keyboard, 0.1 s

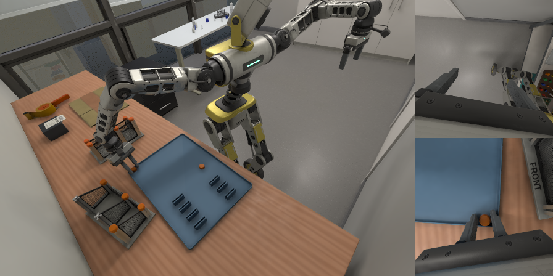R -447 708 559, 29 94 -18, -54 0 -84, 29. L 600 481 900, 0 100 0, -81 0 -59, 110. Base. Camera 1551, -9 70 71, 99 13 0

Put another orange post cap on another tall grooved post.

R> x29
